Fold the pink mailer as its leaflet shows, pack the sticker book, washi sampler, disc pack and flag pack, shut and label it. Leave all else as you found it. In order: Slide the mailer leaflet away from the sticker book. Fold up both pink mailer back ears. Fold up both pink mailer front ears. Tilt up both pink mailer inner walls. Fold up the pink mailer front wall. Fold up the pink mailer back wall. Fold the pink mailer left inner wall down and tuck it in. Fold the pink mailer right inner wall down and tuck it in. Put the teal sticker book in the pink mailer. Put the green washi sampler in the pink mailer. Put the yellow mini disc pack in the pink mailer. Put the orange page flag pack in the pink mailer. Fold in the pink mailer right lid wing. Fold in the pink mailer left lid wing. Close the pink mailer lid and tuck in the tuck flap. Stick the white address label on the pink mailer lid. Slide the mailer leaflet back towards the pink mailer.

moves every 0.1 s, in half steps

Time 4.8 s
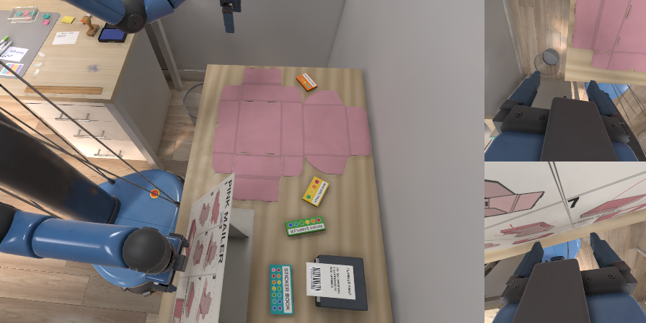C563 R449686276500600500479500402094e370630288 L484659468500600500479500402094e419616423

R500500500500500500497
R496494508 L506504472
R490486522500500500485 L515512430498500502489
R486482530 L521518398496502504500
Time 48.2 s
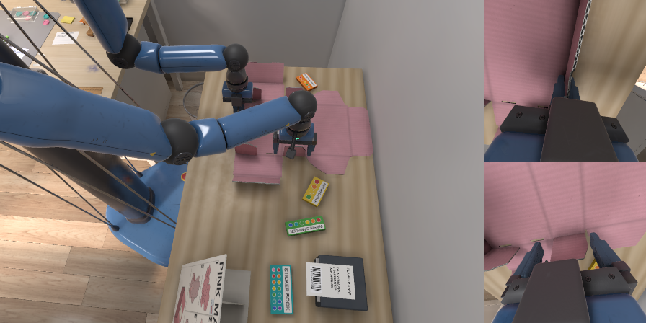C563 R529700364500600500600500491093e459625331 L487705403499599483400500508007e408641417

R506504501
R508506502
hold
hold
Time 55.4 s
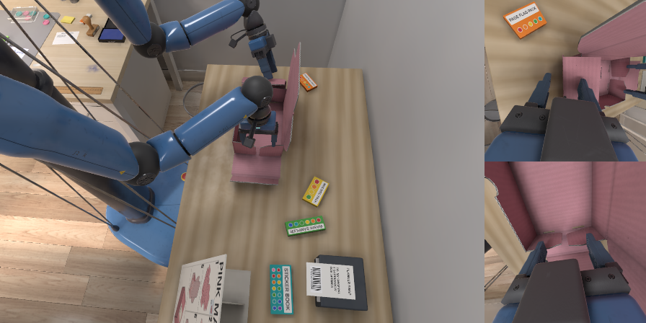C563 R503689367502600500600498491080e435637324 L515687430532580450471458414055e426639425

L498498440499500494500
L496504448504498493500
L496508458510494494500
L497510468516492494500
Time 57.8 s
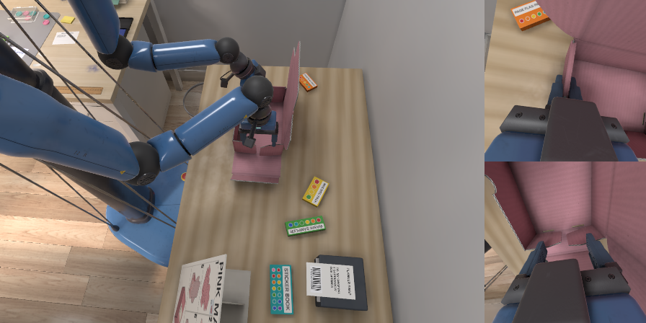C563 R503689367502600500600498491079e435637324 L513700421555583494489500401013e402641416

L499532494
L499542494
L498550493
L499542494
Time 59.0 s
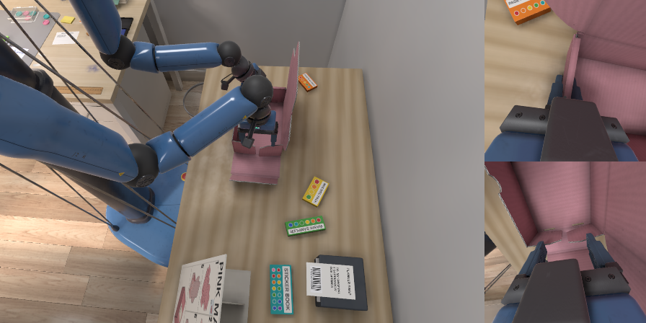C563 R503686366501600503599499487080e435637323 L513704421552585495489501401014e404641416

R499484469517530496471 L501518494
R497494454521540497500
R501500443523544499460
R503506435523546499500
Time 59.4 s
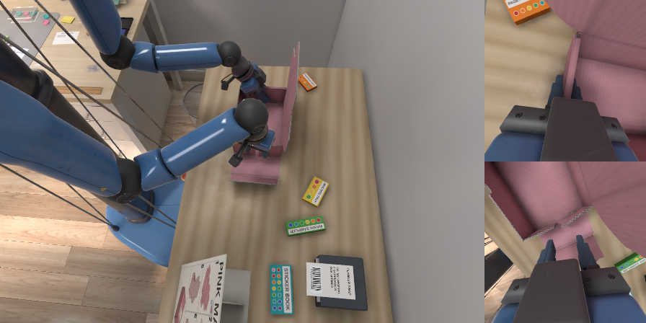C563 R502685355506598518590502457036e426640316 L513704420552585495489500401014e404641416

R502508433523548499469
R501508434524546502500
R501508434524546502488
R504512433522548501500
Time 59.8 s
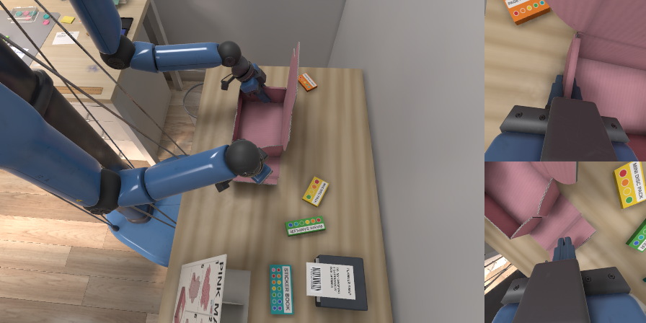C563 R502686340515593532569513429001e416641310 L513704420552585495489500401014e404641416

R503518435523548499500
R503528443523550499500
R503538453522550501500
R504550474522550501500
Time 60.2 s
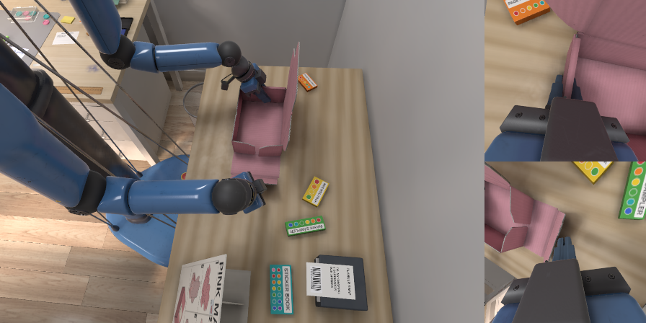C563 R502693328529587540538528412001e406641310 L513704420552585495489501401014e404641416

R507556498523548499500
R509552523521540499500
R509542541516532500500
R507524547510520500500
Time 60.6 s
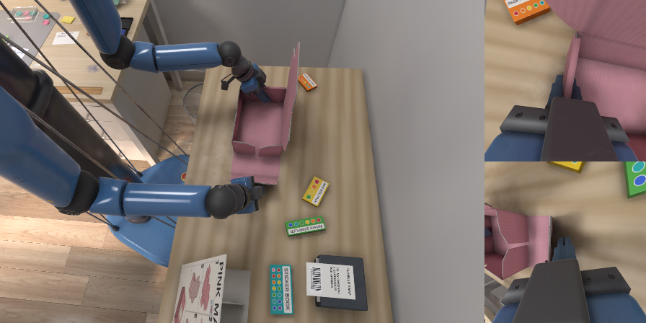C563 R503703334541581542512541410001e401640310 L513704420552585495489501401014e404641416

R507508547506508499500
R507492541
R507480532500500500515
R507470524
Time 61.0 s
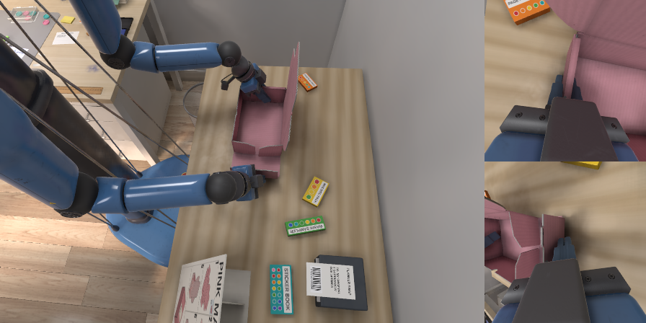C563 R504700342542580543510543410001e401640308 L513704420552585495489501401014e404641416

R506460520500500500534
R509458523
R510460529500500500537
R510466535
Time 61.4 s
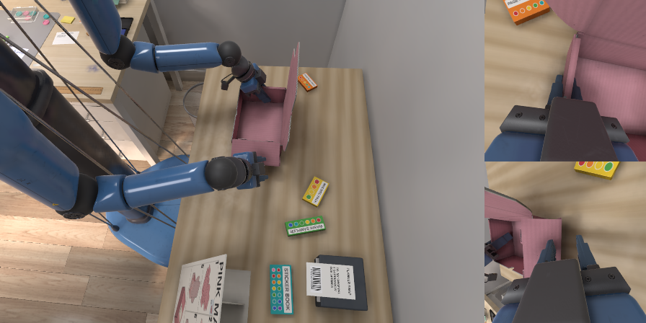C563 R506691347543580542510542410049e402640308 L513704420552585494489500401014e404641416

R509472541500500500513
R511480550
R511486556500498498500
R511494558501498496500
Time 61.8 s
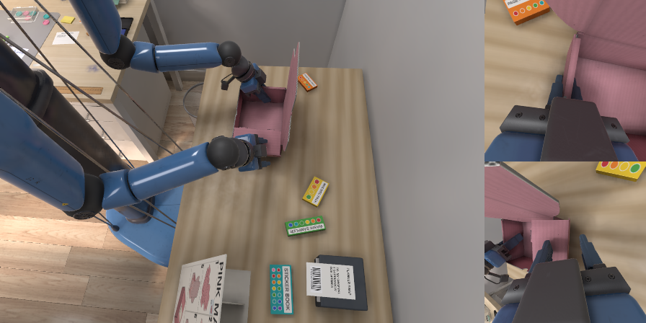C563 R507687358544579542511542410055e406641307 L513704420552585494489500401014e404641416

R509502556499500496500
R508506545493504496500
R504508534486506497500
R502510525482510498500
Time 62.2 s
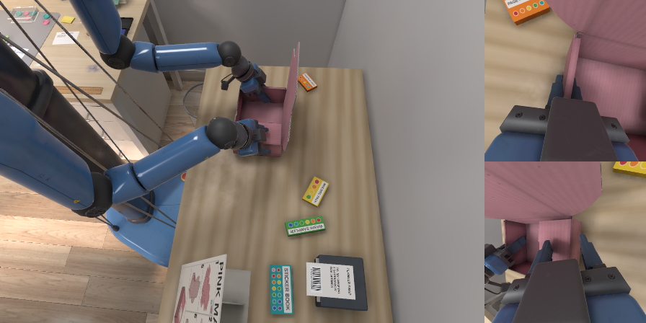C563 R508688367548581535509535407055e410641308 L513704420552585494489500401014e404641416

R502514519480512499500
R502516517480510497500
R503520515481510493500
R502528511483508492500
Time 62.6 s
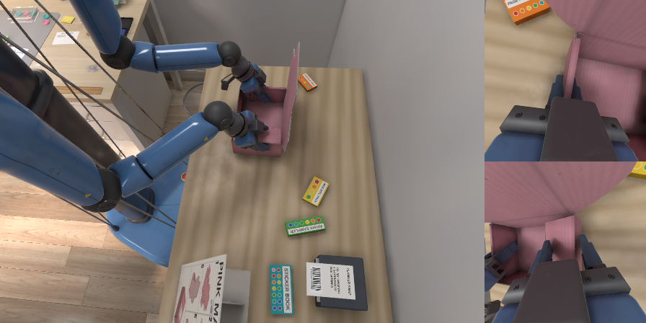C563 R508691371553583518502521402056e414641311 L513704420552585494489500401014e404641416

R501530502485508494484
R498534491484510498500
R496534483481512502468
R495528478479514503500
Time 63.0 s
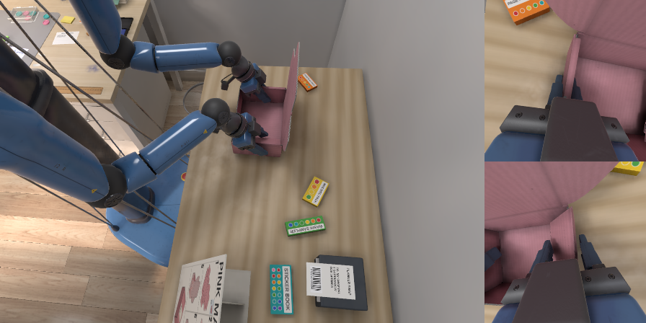C563 R507698368555583503494508400046e416641313 L513704420552585494489501401014e404641416

R495524476481512504460
R499514485487506501461
R500508490
hold
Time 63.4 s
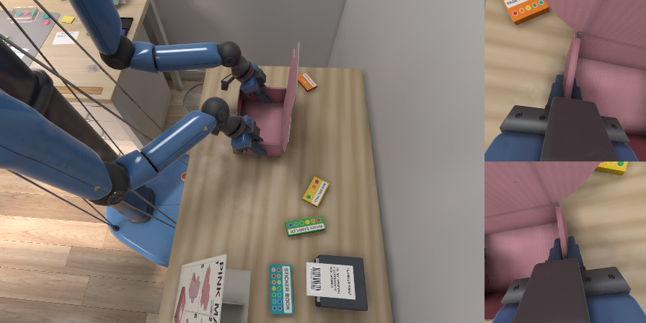C563 R507700366555583495489501401014e417641314 L513704420552585494489501401014e404641416

hold
R502504500500500502500
hold
hold
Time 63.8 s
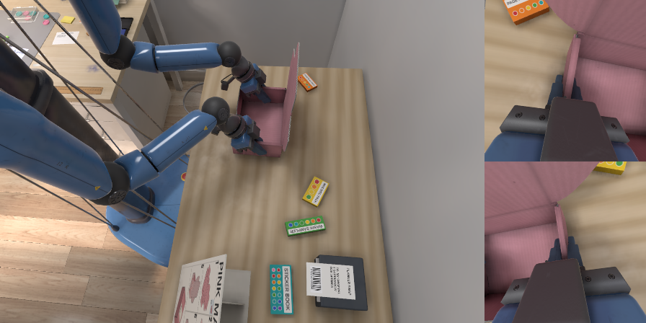C563 R507700366555583494488501401013e417641315 L513704420552585494489501401014e404641416

R501504502
R501512502500498502507
R501526502
R501536502
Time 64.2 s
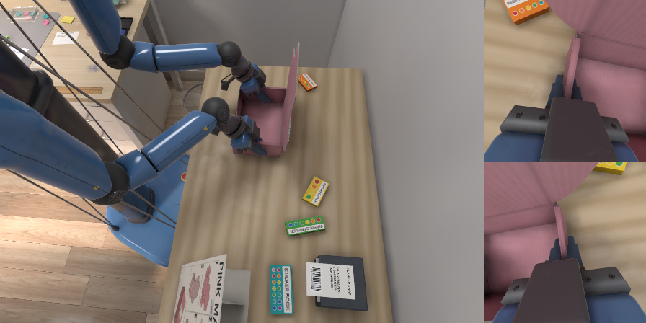C563 R507700366555583494488501401015e418640315 L513704420552585494489501401014e404641416

R501546502
R503540503
R503542503
R505542503
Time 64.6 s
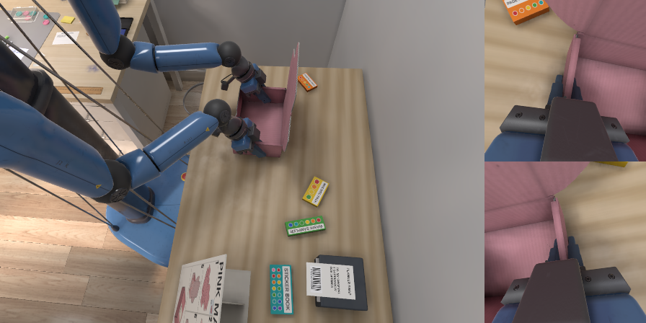C563 R506704365553585493488500401014e419640316 L513704420552585494489501401014e404641416

hold
hold
hold
hold
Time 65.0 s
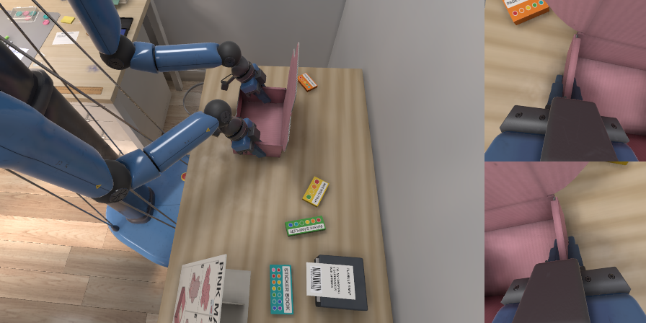C563 R506704366552585494488500401014e419640316 L513704420552585494489501401014e404641416

hold
hold
hold
R506518501499498496500 L502510499499500498500
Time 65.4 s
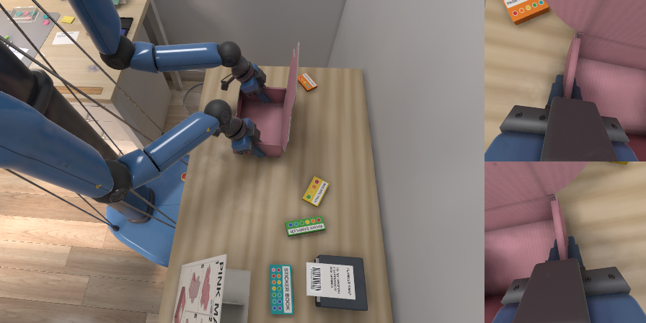C563 R506704366551586493488500401014e419640316 L512704420552585494489500401014e404641417

R506506501500500498500 L503504497500498500500
R516502500501496496500 L505502497500496500500
R531502499501490496500 L509502496500490498500
R540502495501488494500 L513502491500486498500
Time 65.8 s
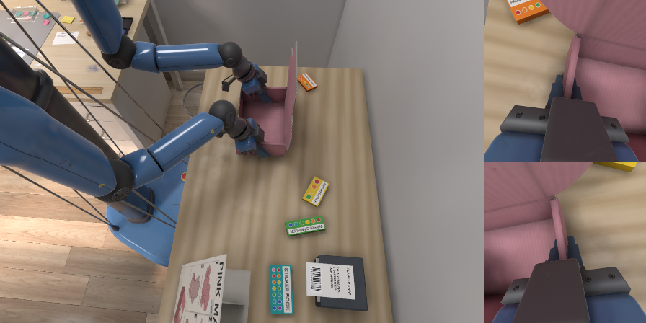C563 R510704365551586496493500400014e420641316 L513704420552586497494501400014e404641417

R547502495501484494500 L513502489500484498500
R551502494501482496500 L515502489500482498500
R555502495501482496500 L517502490500482498500
R552502496501482496500 L515504489500482500500
